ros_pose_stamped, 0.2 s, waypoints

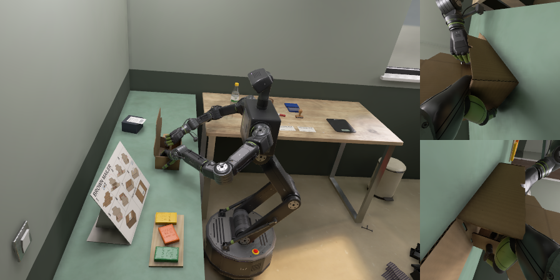R 578 -97 44, 85 -16 -50, 18 98 -1, 0, tips 17 34 108, 20 48 106, 6 48 66, -10 43 56, -22 42 51. L 560 119 21, 54 -1 -84, 0 100 -2, 12, tips 13 -30 124, 21 -56 123, 4 -58 124, -12 -58 121, -27 -58 110. Base. Camera 458 1695 1130, -8 -86 -50, -100 4 9
right_pose: {position: {x: 0.5782, y: -0.0972, z: 0.0444}, orientation: {x: 0.075, y: 0.863, z: -0.047, w: 0.498}}
right_gripper: {position: 0.0000}
right_thumb: {thumb_x: 0.0166, thumb_y: 0.0337, thumb_z: 0.1076}
right_index: {index_x: 0.0199, index_y: 0.0477, index_z: 0.1058}
right_middle: {middle_x: 0.0061, middle_y: 0.0484, middle_z: 0.0665}
right_ring: {ring_x: -0.0098, ring_y: 0.0426, ring_z: 0.0562}
right_little: {little_x: -0.0220, little_y: 0.0416, little_z: 0.0510}
left_pose: {position: {x: 0.5598, y: 0.1193, z: 0.0211}, orientation: {x: -0.004, y: 0.959, z: -0.007, w: 0.283}}
left_gripper: {position: 0.0120}
left_thumb: {thumb_x: 0.0126, thumb_y: -0.0299, thumb_z: 0.1239}
left_index: {index_x: 0.0206, index_y: -0.0559, index_z: 0.1233}
left_middle: {middle_x: 0.0037, middle_y: -0.0580, middle_z: 0.1237}
left_ring: {ring_x: -0.0120, ring_y: -0.0584, ring_z: 0.1210}
left_little: {little_x: -0.0272, little_y: -0.0582, little_z: 0.1096}
base: {forward: 0.0000, left: 0.0000, turn_left: 0.000}

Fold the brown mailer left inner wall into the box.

right_pose: {position: {x: 0.5799, y: -0.0966, z: 0.0360}, orientation: {x: 0.074, y: 0.854, z: -0.044, w: 0.513}}
right_thumb: {thumb_x: 0.0196, thumb_y: 0.0507, thumb_z: 0.0965}
right_index: {index_x: 0.0229, index_y: 0.0369, index_z: 0.0974}
right_middle: {middle_x: 0.0060, middle_y: 0.0479, middle_z: 0.0664}
right_ring: {ring_x: -0.0099, ring_y: 0.0420, ring_z: 0.0564}
right_little: {little_x: -0.0214, little_y: 0.0408, little_z: 0.0518}
left_pose: {position: {x: 0.5600, y: 0.1223, z: 0.0177}, orientation: {x: -0.001, y: 0.956, z: -0.007, w: 0.294}}
left_gripper: {position: 0.0082}
left_thumb: {thumb_x: 0.0136, thumb_y: -0.0338, thumb_z: 0.1229}
left_index: {index_x: 0.0206, index_y: -0.0562, index_z: 0.1230}
left_middle: {middle_x: 0.0037, middle_y: -0.0581, middle_z: 0.1237}
base: {forward: 0.0001, left: -0.0001, turn_left: 0.000}
